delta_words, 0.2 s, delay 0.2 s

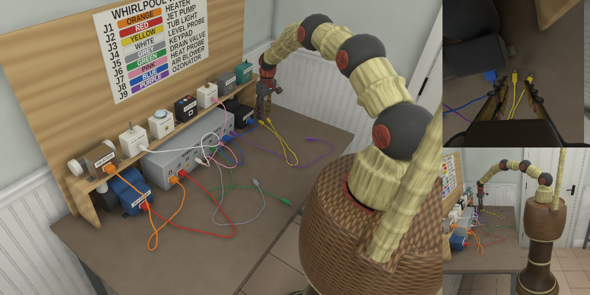R 204 875 1311, 0 100 0, 76 0 65, 37. Base. Camera 1777, 0 64 77, 100 1 0

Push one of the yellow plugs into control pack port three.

R left 2 down 2 near 2 tipaway 0 B500500500
